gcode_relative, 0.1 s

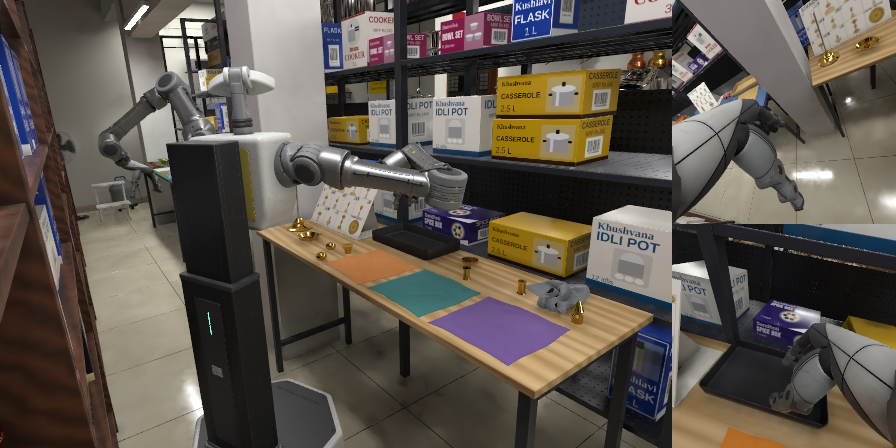R 549 -307 195, 20 38 -90, 88 -47 0, 31, tips 13 18 134, 16 83 136, 7 47 80, -11 44 72. L 100 651 270, 0 0 -100, -100 0 0, 104, tips 9 10 133, 25 -112 135, 7 -113 135, -11 -113 131. Base. Camera -915 -985 597, 79 54 -28, 55 -83 -6

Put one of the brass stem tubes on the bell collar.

T1 G91 G1 X-4.4 Y-18.9 Z-2.6 A0.1 B0.0 C-1.5 S31.6
